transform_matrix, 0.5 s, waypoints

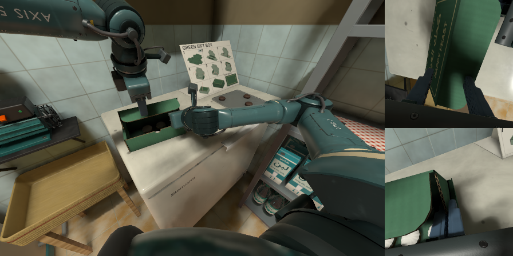R 511 -167 77, 90 2 -43, 2 -100 -1, 2. L 491 -44 159, 37 1 -93, -93 -4 -37, 50. Base. Camera 107 -37 350, 70 -33 -63, -43 -90 0
right matrix: 0.431 0.018 0.902 0.511 0.001 -1.000 0.019 -0.167 0.902 -0.008 -0.431 0.077; gripper: 0.002
left matrix: 0.042 -0.927 0.373 0.491 -0.999 -0.039 0.015 -0.044 0.001 -0.373 -0.928 0.159; gripper: 0.050
base: 0.000 0.000 0.000

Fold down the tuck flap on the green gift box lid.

right matrix: 0.436 0.019 0.900 0.511 -0.001 -1.000 0.022 -0.167 0.900 -0.011 -0.436 0.078; gripper: 0.000
left matrix: 0.043 -0.909 0.414 0.488 -0.999 -0.041 0.012 -0.043 0.006 -0.414 -0.910 0.158
